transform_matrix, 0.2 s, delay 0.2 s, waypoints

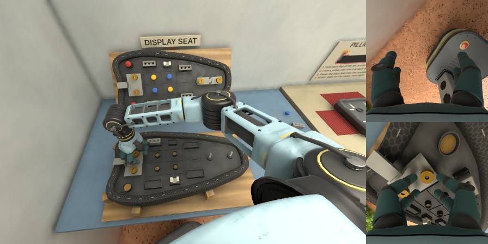R 464 -13 891, -7 -5 -100, 49 -87 1, 35, tips 18 -26 131, 19 25 131, -19 23 130, -19 -23 130. L 64 319 485, 0 0 -100, 48 -88 0, 112, tips 19 66 131, 19 -66 131, -19 -66 131, -19 66 131. Base. Head -29 50. Camera 120 -36 1452, 56 -31 -77, -48 -88 0
right matrix: 0.869 0.490 -0.073 0.464 0.487 -0.872 -0.047 -0.013 -0.086 0.005 -0.996 0.891; gripper: 0.035; thumb: 0.018 -0.026 0.131; index: 0.019 0.025 0.131; middle: -0.019 0.023 0.130; ring: -0.019 -0.023 0.130
left matrix: 0.878 0.478 -0.002 0.064 0.478 -0.878 -0.001 0.319 -0.002 0.000 -1.000 0.485; gripper: 0.112; thumb: 0.019 0.066 0.131; index: 0.019 -0.066 0.131; middle: -0.019 -0.066 0.131; ring: -0.019 0.066 0.131
base: 0.000 0.000 0.000
head: -0.501 0.872

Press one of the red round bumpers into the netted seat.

right matrix: 0.865 0.496 -0.072 0.465 0.494 -0.868 -0.047 -0.025 -0.086 0.005 -0.996 0.923; thumb: 0.018 -0.025 0.131; index: 0.019 0.027 0.131; middle: -0.019 0.026 0.131; ring: -0.019 -0.026 0.131
left matrix: 0.885 0.465 -0.001 0.064 0.465 -0.885 0.000 0.319 -0.001 0.000 -1.000 0.484
head: -0.497 0.872
